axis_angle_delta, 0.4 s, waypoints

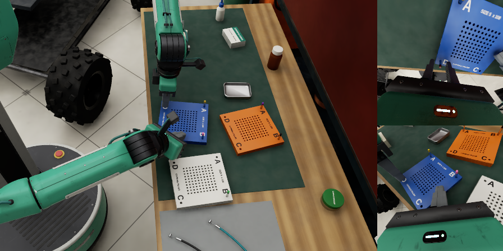R 557 308 892, -1 79 -61, 100 1 0, 0. L 433 384 900, -7 -5 -100, 63 -77 0, 30. Camera 926 -186 1756, -35 50 -80, 79 62 4

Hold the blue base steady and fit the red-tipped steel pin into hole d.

right position: 1.3 -0.5 3.4; rotation: -0.35 0.17 -0.92 1.4; gripper: 2.8
left position: 1.4 1.1 3.1; rotation: -0.58 0.82 -0.02 1.0; gripper: 0.0
